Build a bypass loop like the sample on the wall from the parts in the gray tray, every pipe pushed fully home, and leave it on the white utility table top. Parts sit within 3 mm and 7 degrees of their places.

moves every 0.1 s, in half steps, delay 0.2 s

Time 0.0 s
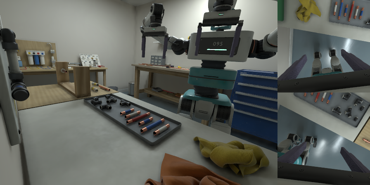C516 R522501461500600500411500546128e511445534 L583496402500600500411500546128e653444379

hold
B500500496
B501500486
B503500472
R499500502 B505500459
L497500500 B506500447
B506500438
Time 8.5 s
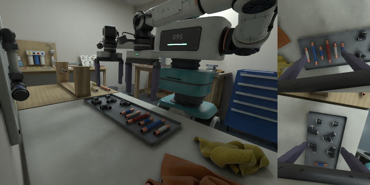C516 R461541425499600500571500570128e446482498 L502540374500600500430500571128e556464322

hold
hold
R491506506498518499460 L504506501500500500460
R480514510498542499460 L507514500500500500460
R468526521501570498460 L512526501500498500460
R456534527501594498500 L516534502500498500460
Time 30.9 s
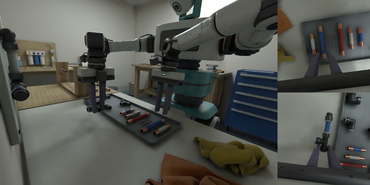C516 R460557372500600501572499570025e445491445 L526558376492599493429500571029e563473316

R498542499502498501500 L498534499e493512503
R500542500 L500536500
R500536500 L500530500
R500522500 L500520500
R502514501 L502512501
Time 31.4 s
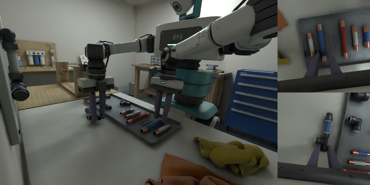C516 R460568372500600502571499570025e446495445 L526566376492599493429500571029e562477316

L500506500
hold
hold
R500502500498500499512 L500498500500500500471
hold
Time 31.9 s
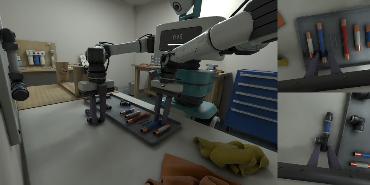C516 R460569372499600502571499570025e446496444 L526568376492599493429500571029e562478316

L500500500
hold
hold
hold
hold
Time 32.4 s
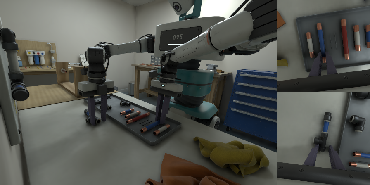C516 R460570372499600501571499570037e446496445 L526568376492599493429500571014e562478316

hold
R500486500 L500486500
R497468500 L498470499501502498500
R495454504498500499500 L489456492500512500500
R490454510496500495500 L476450482500526500500
R479468519491502491500 L455464470500546500500
R470488525488502489500 L436484456500566500500
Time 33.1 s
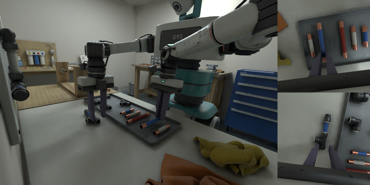C516 R459562373500600500571500570037e445493447 L524561375492599494435500576014e564473315

R466504527487502488500 L424496448500578500500
R468510527488502489500 L423502447499584502500e504502498
R479514519491500491500 L423502447499586502500
R487520511495500494500 L421502445499586502500
R493530503 L421502445500584503500
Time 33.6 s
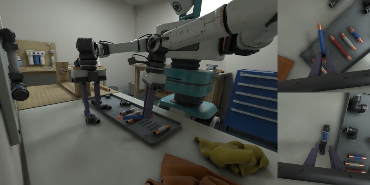C516 R451561380510599489572500569037e442494463 L505557362490600501497499600014e567473314

R499536502500500500463 L424504448500582503500
R500530500 L436512456498570503500
R500520500 L450522466498554503500e466518520
R500510500 L468532482498534503500
L485542497499514502500
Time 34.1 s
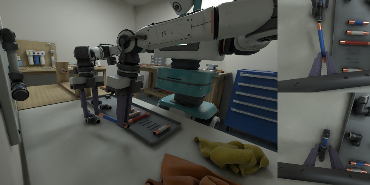C516 R450568380512599488572500569036e443497464 L485559349493599508564498577014e559479318

L493536503
L496524502
hold
L500504500
L500500500
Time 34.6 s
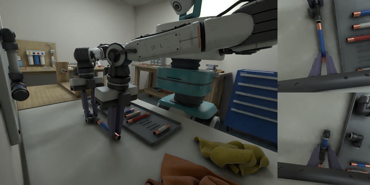C516 R450569380512599488572500569025e443497464 L482568348493599508572499569014e556484320

hold
L500500500500502500500
hold
L500498500
L498498503
L494498505
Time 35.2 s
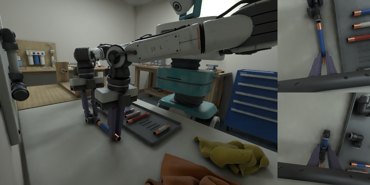C516 R450569380512599488572500569025e443497464 L482568348493599508572499569014e556484320

L489498509498502499500
L485500514
L485500517
L484500518502500501500
L483500520
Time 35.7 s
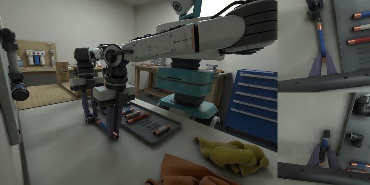C516 R450569381512599488572500569025e443497464 L480568350494600507573500569014e553484322

L485500517
L488500516
hold
hold
hold
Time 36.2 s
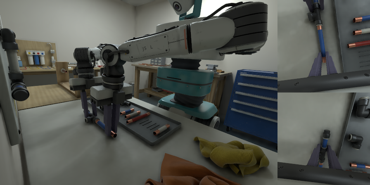C516 R449569381511599488573500569025e443497464 L478568352494600507572500569014e551484324

L491500513
L487500515
L482498522
L480498525
L481498523
L484500518
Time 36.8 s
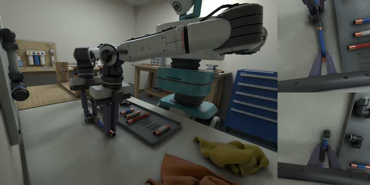C516 R449569381511599488572500569025e443497464 L476568353494600507573499569014e550484325

L486500519
hold
hold
R511504491 L489498515
R510504493 L491498513e500492500
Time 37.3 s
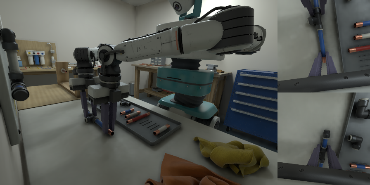C516 R449569382510599489573500569025e442497464 L475568354495600506572500569014e548485327

R508504496 L496498509e502492497
R506504499 L498498506e507500493
R503504500 L499498504
R502504501498500499515 L500498503503502502515
hold
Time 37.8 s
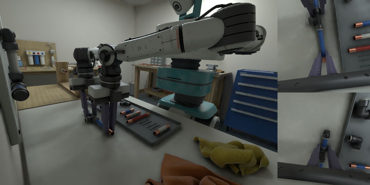C516 R449569382511599488572500569025e442497465 L475568355494600507572500569014e548484327

L500498500
hold
hold
hold
hold
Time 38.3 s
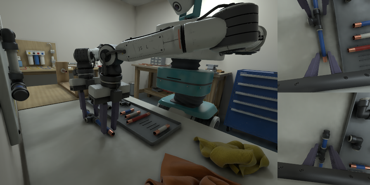C516 R449569382512599487572500569040e442498465 L475568355493599508573499568029e549484326

hold
R500488500 L500490500
R500474503 L502476501500498500500
R501458508502500501500 L504460508500490500500
R503450517 L510454520498476499500
R505458534503500502500 L522464538497452498500
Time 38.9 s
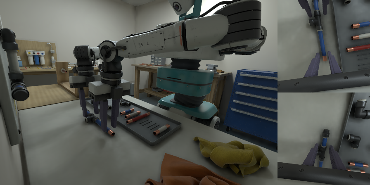C516 R449565382511599488572500569040e442496466 L475564355493599508572499570029e549483326

R508470550506502505500 L533480556498430496500e496464505
R510480561508502506500 L540492568499418494500
R510484564507502507500 L543496573499412494500
R509486566508500506500 L545500574500406493500
R511486567508500506500 L545500577501404491500e476486527
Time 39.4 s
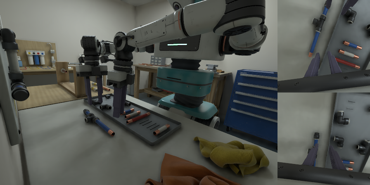C516 R451555396506600492573501568040e442491477 L485557371493600501513500599029e548473327

R511486567508502506500 L544500576503408492500e477482528
R510488561508502506500e506482544 L543500570502414494500
R507490545506500505500e505486531 L533500553502434497500
R504494528e504494518 L520500534504456498500
R502498514503500500500 L510500517504478498500
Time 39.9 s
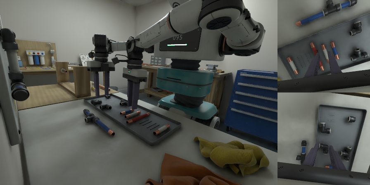C516 R454552413500600498574501568040e443487488 L496557390499600499437500578029e542469334

R501500506 L503500507501494498500
R500500500
hold
hold
L498510499
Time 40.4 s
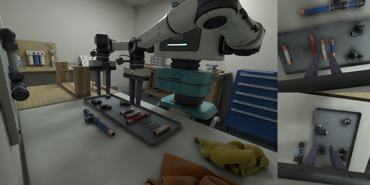C516 R454551415500600500574500568040e443487490 L497557392500600500430500571029e542469335

L498522499
L500536500
L500546500
L500540500500498500500
L497526500
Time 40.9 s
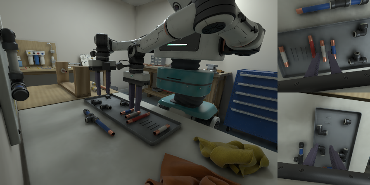C516 R454551415500600500574500568040e443487490 L497564392500600500430500571029e541474335

L500514500
hold
hold
L500500500502500501471
hold
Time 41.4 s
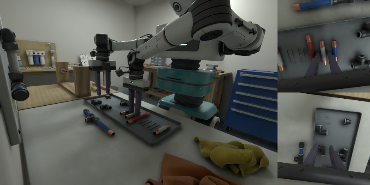C516 R454551415500600500574500568040e443487490 L497568392500600500429500571029e540476336

L500500500500500500500
hold
hold
hold
hold
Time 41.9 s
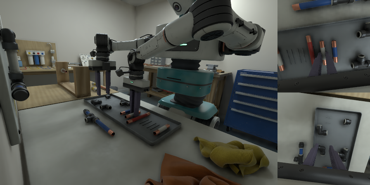C516 R454551415500600500574500568040e443487490 L497568392500600500429500571014e540476335

hold
L500484500
L500468500
L501454496504500505500
R501502498 L504448491512500511500
R509504491 L509458484522502521500
R516508485 L512474479529502528500
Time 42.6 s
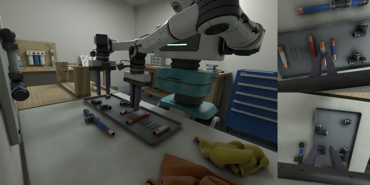C516 R454552415500600500574500568040e443487490 L497560392497600503430496571014e542473334

R522514476 L515482476534500532500
R527518473502502501500 L516484475537500534500e627532424
R528516471 L518486476534502535500e635540437
R526514472500500500500 L516486477532502531500
R520512480 L511488481525500523500
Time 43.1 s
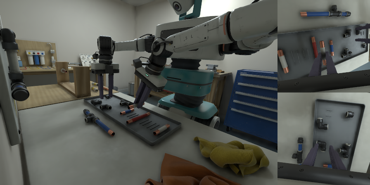C516 R460555409500600500574500567040e442488483 L501553385469589532437455564014e569476312

R512506487 L507490487515500516500
R506504495 L504496495507500507500
L501500498
hold
R500500500
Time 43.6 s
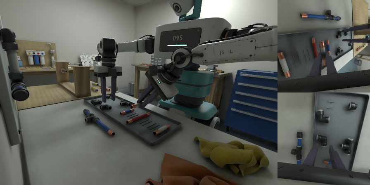C516 R464557405500600500574500567040e441491477 L503551382455577546447436555014e592485306

R500502500
R500512500
R502524501
R500538503
R499546502
R500538500
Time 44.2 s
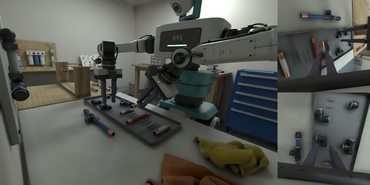C516 R464561405500600500574500567040e442492477 L503551382455577546447436555014e592485306

R501524498
R502512501e500498503
hold
hold
R500500500500500500460
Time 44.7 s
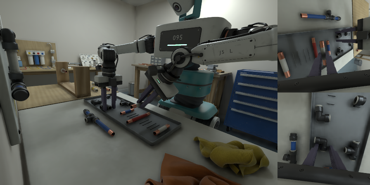C516 R464568406500600500574500567040e442495477 L503551382455577546447436555014e592484306

hold
hold
hold
hold
hold
hold
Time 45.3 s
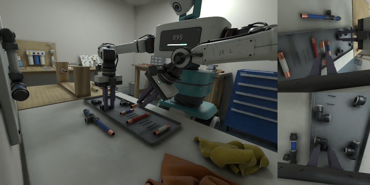C516 R464568406500600500574500567025e442495477 L503551382455577546447436555014e592484306

hold
R500480500
R500458497
R503440490495486504500
R510432480489468509500
R518442461481444513500
R524460443471422516500
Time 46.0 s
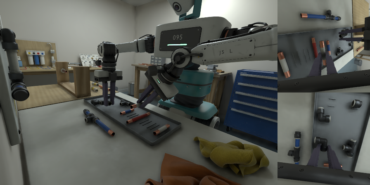C516 R464560404499600498571502570025e442492477 L503551382455577546447436555014e592484306

R532474432462412515500
R538480431460408508500e504500532
R542484434460406501500
R546488437460408493500
R549494439462414487500
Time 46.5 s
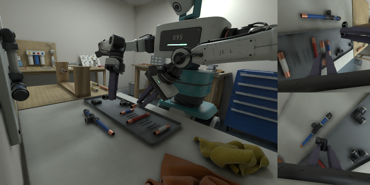C516 R473549387502593464497536593025e442490482 L503551382455577546447436555014e592484306

R551498443467422484500
R555508451476444485500
R554518460486468492500
R544520473494486498500 L502500501
R530516482498496499500
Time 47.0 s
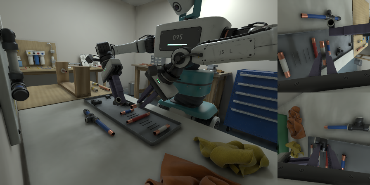C516 R487549372542577453449563558025e443498476 L503551382455577546447436555014e592484306

R515510493
hold
hold
R500498500
hold
